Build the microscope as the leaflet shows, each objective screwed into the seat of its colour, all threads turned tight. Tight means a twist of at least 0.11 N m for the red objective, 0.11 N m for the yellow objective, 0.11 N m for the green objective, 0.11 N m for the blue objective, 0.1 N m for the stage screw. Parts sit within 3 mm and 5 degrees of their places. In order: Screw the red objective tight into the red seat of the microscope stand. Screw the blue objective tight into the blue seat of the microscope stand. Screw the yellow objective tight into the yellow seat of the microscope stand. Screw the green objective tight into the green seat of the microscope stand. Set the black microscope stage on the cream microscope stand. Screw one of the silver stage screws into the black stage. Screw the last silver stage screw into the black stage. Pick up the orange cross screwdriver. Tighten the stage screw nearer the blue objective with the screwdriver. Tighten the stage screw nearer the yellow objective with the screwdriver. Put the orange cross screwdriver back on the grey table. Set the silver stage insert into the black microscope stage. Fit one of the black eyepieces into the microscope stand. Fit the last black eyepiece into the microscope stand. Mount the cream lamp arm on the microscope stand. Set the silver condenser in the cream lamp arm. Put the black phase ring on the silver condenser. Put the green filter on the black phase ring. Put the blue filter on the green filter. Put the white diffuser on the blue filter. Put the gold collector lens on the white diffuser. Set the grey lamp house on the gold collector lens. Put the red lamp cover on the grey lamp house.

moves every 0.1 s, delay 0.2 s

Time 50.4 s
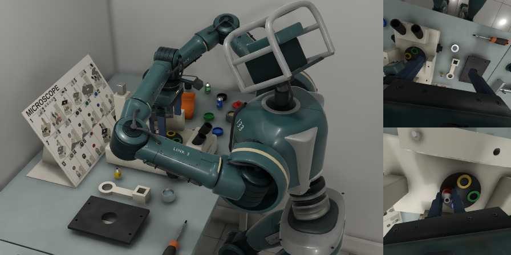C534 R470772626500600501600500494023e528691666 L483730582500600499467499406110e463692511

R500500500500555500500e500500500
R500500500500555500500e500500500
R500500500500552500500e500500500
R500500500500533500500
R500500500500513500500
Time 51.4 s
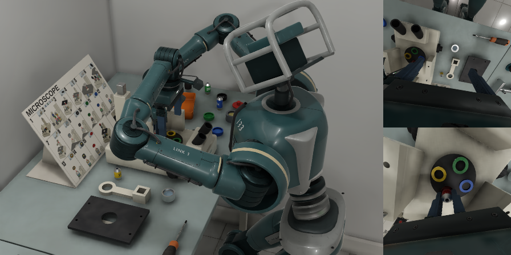C534 R470772627500600501530501405023e528691666 L483730582500600499467499406110e463691511

R500500500500457500500e501508504
R500500500500447500500
R501501501500445499500
R500500500500444500500
R500500500500445500500
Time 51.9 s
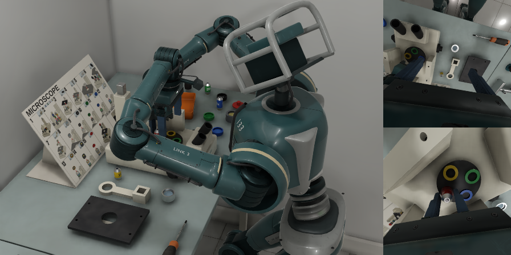C534 R470772626500600501581501442032e529693667 L483730582500600499467499406110e463692511

R500500500500445500500
R500500500500446500500
R500500500500445500500e500499500
R500500500500445500500
R500500500500444500500
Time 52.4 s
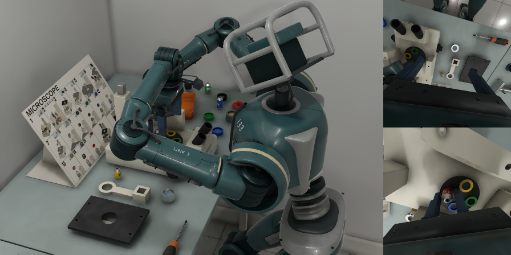C534 R470772626500600501593499537032e529695667 L483730582500600499467499406110e463692511

R500500500500444499500
R500500500500444500500
R500500500500444500500
R500500500500445500500
R500500500500449500500
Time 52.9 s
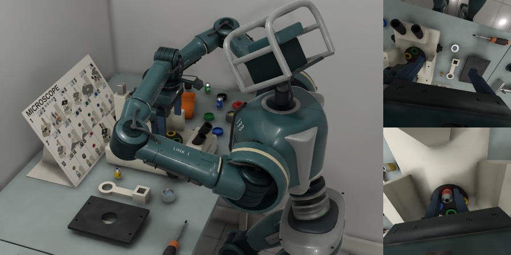C534 R470772626500600501517499599032e529695668 L483730582500600499467499406110e463691511

R500500500500467500500
hold
hold
hold
R500500500500501500468e499497498
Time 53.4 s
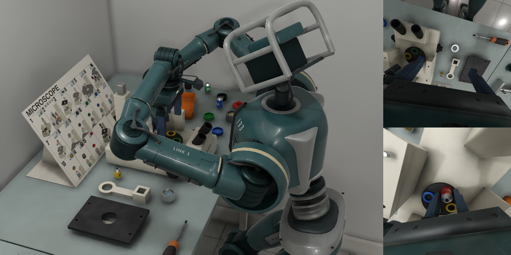C534 R470772627500600501459499591032e529695668 L483730582500600499467499406110e463691511

R500500500500506500500
R500500500500524500500
R500500500500543500500
R500500500500553500500
R500500500500555500500e499495497
R500500500500556500500e499499499
